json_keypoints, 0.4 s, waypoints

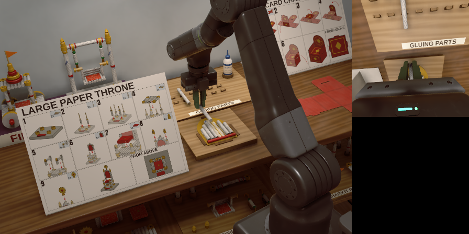R 589 -50 850, 1 2 -100, -18 -98 -2, 11. Base. Camera -441 573 1628, 73 -38 -56, -50 -86 -8
{"arm": {"points": [587.9, -52.7, 970.4, 591.5, -35.3, 850.7, 586.0, -65.7, 850.1]}, "base": [0.0, 0.0, 0.000]}

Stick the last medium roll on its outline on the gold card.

{"arm": {"points": [534.6, -61.8, 958.4, 536.9, -47.8, 838.4, 531.8, -75.7, 838.4]}, "base": [-0.1, 0.1, 0.000]}
